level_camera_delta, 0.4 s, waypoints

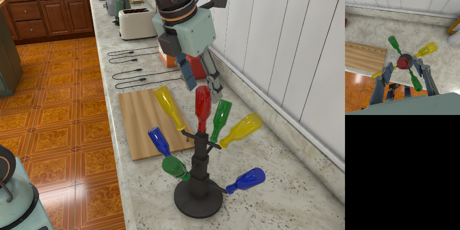R 60 291 513, 28 93 23, 66 -1 -75, 65. Base. Camera 680, -1 58 81, 100 2 0

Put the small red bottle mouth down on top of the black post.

R465459457 B500500500
